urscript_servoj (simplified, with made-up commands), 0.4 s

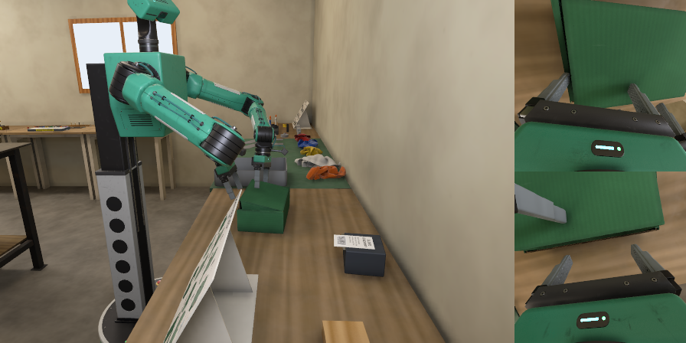R joints 64 29 -108 129 34 -90 114, 379 -78 117, 34 -4 -94, -11 -99 0, 110. L joints 68 28 -98 104 72 -66 65, 475 21 114, -6 -22 -97, -24 -94 23, 110. Torso joints 762. Base. Camera 553 -1357 569, -7 96 -28, 100 6 -2
right: servoj([1.1142, 0.5010, -1.8919, 2.2428, 0.5854, -1.5722, 1.9901])
right: rq_move(0)
left: servoj([1.1900, 0.4839, -1.7119, 1.8227, 1.2539, -1.1482, 1.1286])
left: rq_move(1)
set_torso([0.762])
set_base([0.000, 0.000, 0.0000])

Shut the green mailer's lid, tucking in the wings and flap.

right: servoj([1.1616, 0.7214, -1.9631, 2.3914, 0.5164, -1.5198, 1.9556])
left: servoj([1.2294, 0.3326, -1.7974, 1.8001, 1.1545, -1.3941, 1.4422])
left: rq_move(0)
set_base([0.000, 0.000, -0.0001])
